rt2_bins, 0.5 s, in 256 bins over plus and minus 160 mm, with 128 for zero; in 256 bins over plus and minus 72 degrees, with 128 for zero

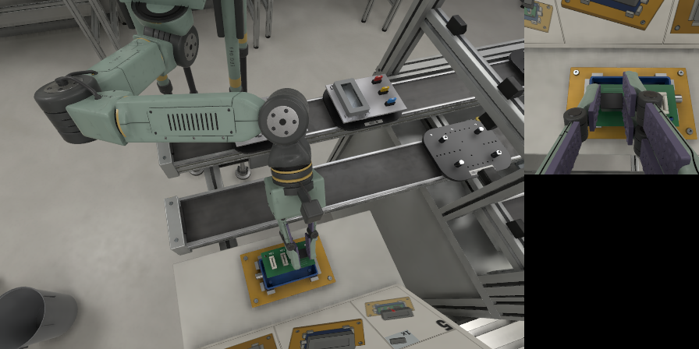R 746 360 79, 62 24 -75, 36 -93 0, 21. Base. Camera 834 279 568, -43 -1 -90, -9 100 4

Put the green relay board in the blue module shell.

0 136 131 106 128 128 128 234 128 128 128
